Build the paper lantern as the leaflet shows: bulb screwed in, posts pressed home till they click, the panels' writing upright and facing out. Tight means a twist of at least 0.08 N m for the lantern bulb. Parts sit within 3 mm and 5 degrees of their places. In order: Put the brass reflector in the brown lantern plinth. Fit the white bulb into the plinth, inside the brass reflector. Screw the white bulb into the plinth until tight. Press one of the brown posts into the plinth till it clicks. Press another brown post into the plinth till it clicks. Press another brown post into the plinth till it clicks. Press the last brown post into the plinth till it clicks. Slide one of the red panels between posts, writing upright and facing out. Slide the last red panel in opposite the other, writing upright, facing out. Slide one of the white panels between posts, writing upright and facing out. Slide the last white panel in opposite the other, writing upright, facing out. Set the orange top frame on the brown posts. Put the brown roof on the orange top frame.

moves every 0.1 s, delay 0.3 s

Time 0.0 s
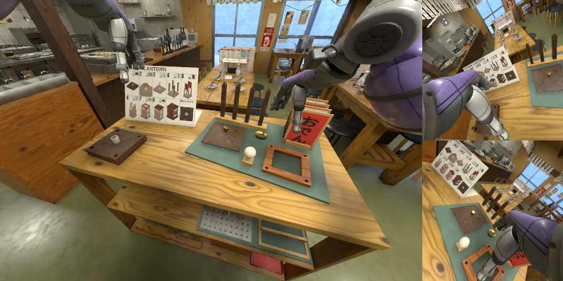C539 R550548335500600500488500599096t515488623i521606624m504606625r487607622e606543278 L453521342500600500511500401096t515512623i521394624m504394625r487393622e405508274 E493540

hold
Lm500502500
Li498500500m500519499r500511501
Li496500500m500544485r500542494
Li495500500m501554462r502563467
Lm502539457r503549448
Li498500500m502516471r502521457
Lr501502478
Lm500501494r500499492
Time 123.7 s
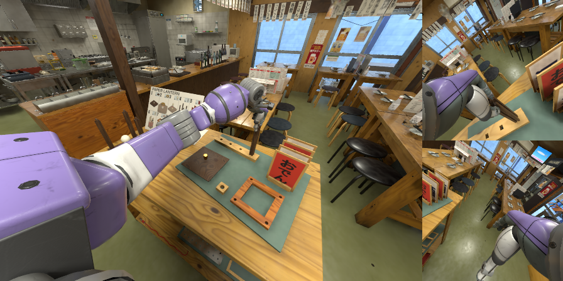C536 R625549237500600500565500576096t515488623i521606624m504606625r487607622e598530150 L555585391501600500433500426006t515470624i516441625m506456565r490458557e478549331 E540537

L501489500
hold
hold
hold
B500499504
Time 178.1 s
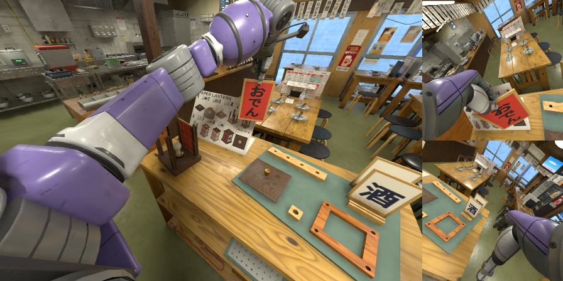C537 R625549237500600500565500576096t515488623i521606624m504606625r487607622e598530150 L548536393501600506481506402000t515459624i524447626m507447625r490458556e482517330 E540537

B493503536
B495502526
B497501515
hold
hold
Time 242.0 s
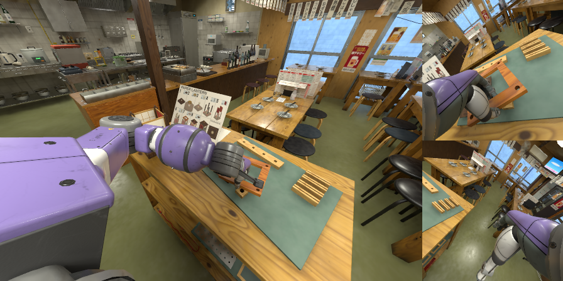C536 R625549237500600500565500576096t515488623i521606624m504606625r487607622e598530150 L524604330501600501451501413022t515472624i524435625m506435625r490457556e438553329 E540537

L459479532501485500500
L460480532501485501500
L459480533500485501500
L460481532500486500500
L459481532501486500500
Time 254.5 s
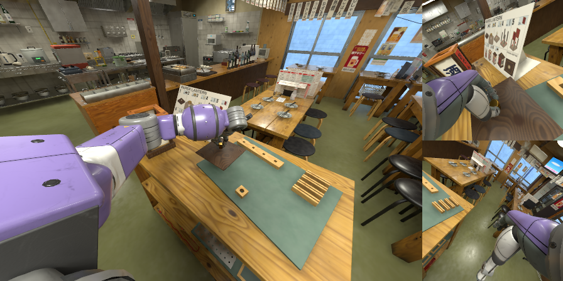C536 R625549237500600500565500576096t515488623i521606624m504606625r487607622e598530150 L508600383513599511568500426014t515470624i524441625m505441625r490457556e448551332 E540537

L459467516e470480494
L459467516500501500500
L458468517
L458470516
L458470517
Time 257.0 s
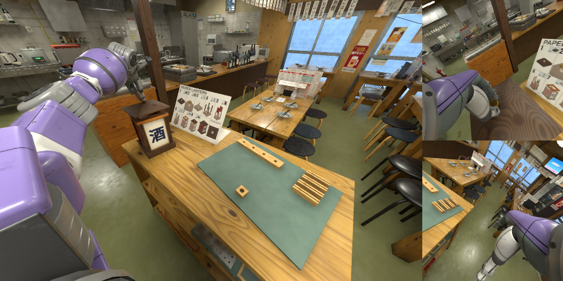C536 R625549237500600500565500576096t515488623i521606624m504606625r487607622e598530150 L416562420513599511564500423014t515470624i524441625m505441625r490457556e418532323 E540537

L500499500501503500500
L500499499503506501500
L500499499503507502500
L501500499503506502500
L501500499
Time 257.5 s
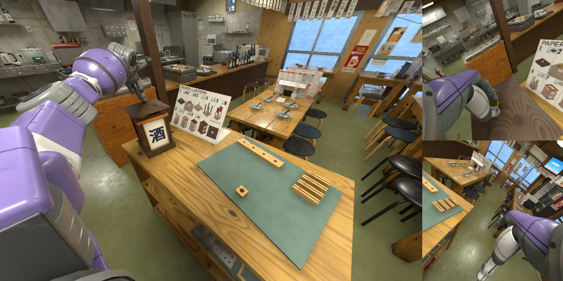C536 R625549237500600500565500576096t515488623i521606624m504606625r487607622e598530150 L416562420513598512561502421014t515470624i523441625m507441625r490457556e417532321 E540537

hold
hold
L500499500
hold
hold
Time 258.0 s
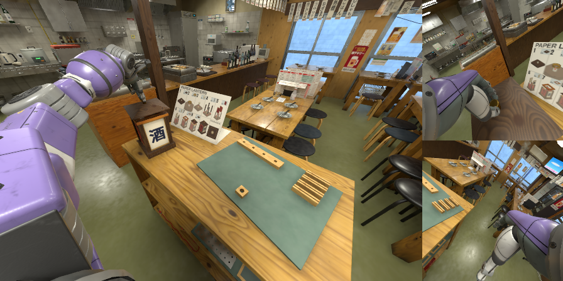C536 R625549237500600500565500576096t515488623i521606624m504606625r487607622e598530150 L417562420512598514556505418014t515470624i523441625m507441625r490457556e414533320 E540537

L500500500499500500500
L500502500498498501500
L500504500498497501500
L501505500
L500504500
L500504500
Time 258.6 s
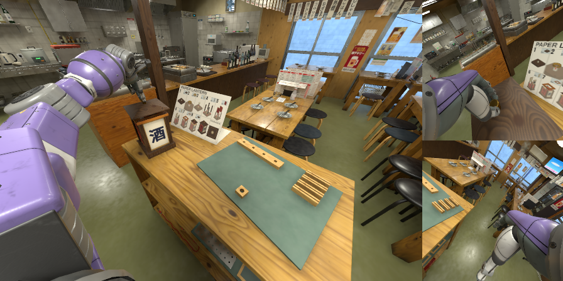C536 R625549237500600500565500576096t515488623i521606624m504606625r487607622e598530150 L417563420511599512558504419014t515470624i523441625m507441625r490457556e416533321 E540537

L499504500
L500505500
L500505499
L500505499
L500504500
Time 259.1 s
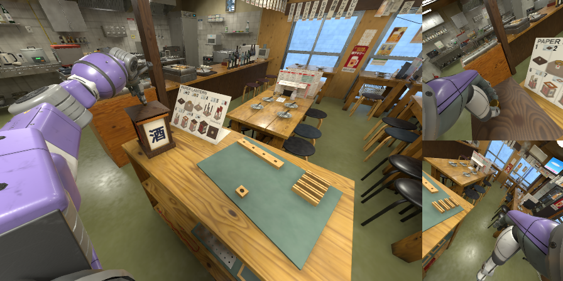C536 R625549237500600500565500576096t515488623i521606624m504606625r487607622e598530150 L417565420511599512559503419014t515470624i523441625m507441625r490457556e415533321 E540537

L500504500
L500503500
hold
hold
L500501500t500486496i499507498m499507497
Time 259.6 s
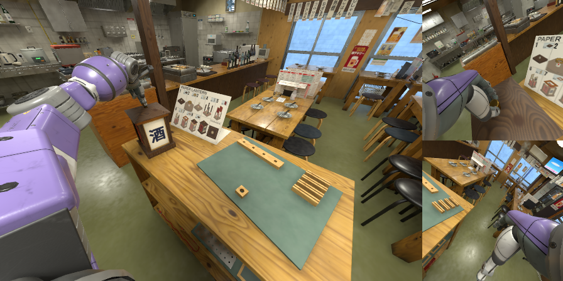C536 R625549237500600500565500576096t515488623i521606624m504606625r487607622e598530150 L417568420511599512559503419014t515470624i523441625m507441625r490457556e415534320 E540537

Lt500501500i500501500m500501500
Li500499500m500499500
Lt500501500i500498500m501498500
Lt500501500i500498500m500498500
Lt500502500i500498500m500497500
Lt500507500i500491500m500489500r500501504
Lt500507500i500490500r500502506
L500500500t500503500r500502507
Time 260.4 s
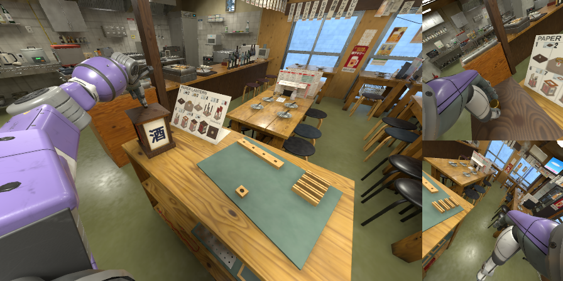C536 R625549237500600500565500576096t515488623i521606624m504606625r487607622e598530150 L416568420511599512559503419020t515473624i523438626m507438626r490457556e415534320 E540537

Lr500501505
Lr500500504
Lr500500502
hold
hold
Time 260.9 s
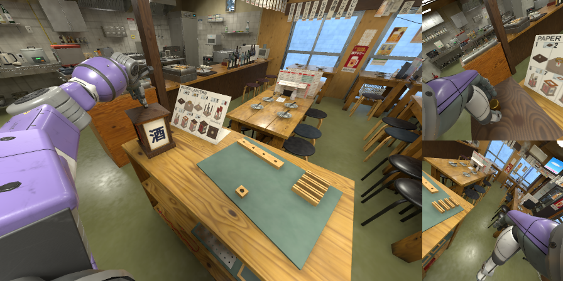C536 R625549237500600500565500576096t515488623i521606624m504606625r487607622e598530150 L416568420511599512559503419036t515479624i523428626m507428626r490460564e415534320 E540537

L500489500
L500479499
L502474495
L505475489
L509478476
L514481464
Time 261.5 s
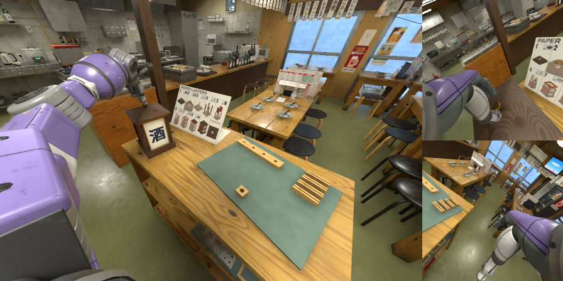C536 R625549237500600500565500576096t515488623i521606624m504606625r487607622e598530150 L416564420511599512559503419036t515479624i523428626m507428626r490460566e415533321 E540537

L517485456
L519489451
L519494451
L519496453e480496476
L516498461
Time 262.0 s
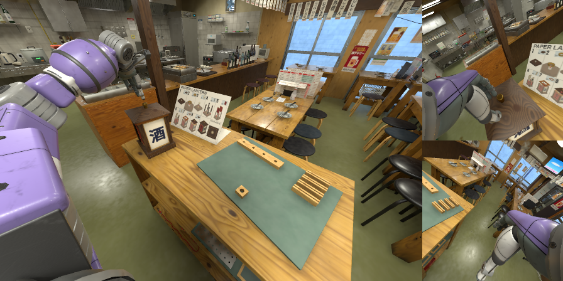C536 R625549237500600500565500576096t515488623i521606624m504606625r487607622e598530150 L422553406510599513559504419036t515479624i523428626m507428626r490460566e405530312 E540537

L512499470
L506501483
hold
hold
hold
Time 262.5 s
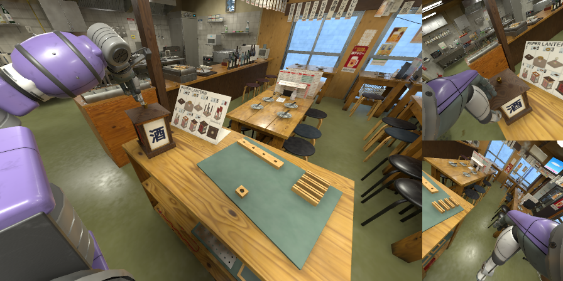C536 R626549237500600500565500576096t515488623i521606624m504606625r487607622e598531150 L431551384510599513559504419036t515479624i523428626m507428626r490460566e395528300 E540537

hold
hold
hold
hold
hold
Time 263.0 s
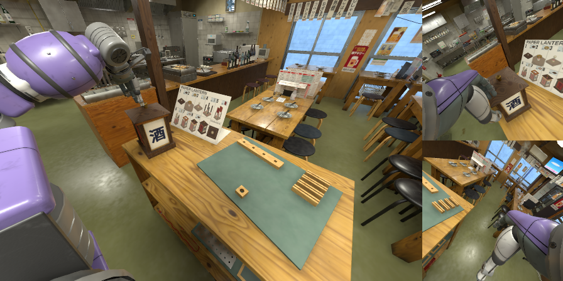C536 R625549237500600500565500576096t515488623i521606624m504606625r487607622e598530150 L431551383511599512559504419036t515479624i523428626m507428626r490460566e395528300 E540537

hold
hold
hold
hold
hold
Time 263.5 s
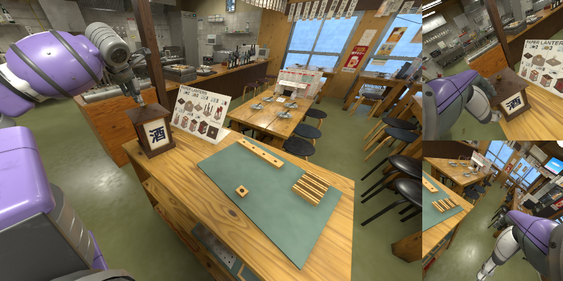C536 R625549237500600500565500576096t515488623i521606624m504606625r487607622e598530150 L431551383511599512559503419036t515479624i523428626m507428626r490460566e395528300 E540537

done
